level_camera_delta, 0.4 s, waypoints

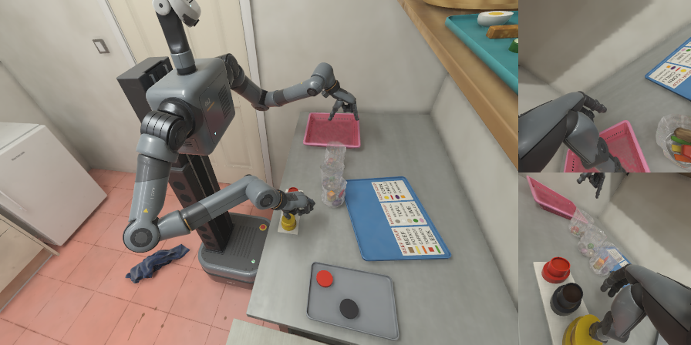R 53 714 518, 12 99 4, 93 -12 33, 57, tips 16 9 123, 27 83 125, 6 83 125, -13 40 67. L 309 591 925, 1 100 0, -100 1 8, 69, tips 17 13 122, 29 -101 125, 6 -44 75, -13 -40 66. Base. Camera 780, -9 69 72, 99 13 0

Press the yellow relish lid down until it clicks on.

R499514499501500500499t502502500i500501500m500499500r500500500 L502501499500499500501t500500500i500497499m500500500r500500500 B500500500
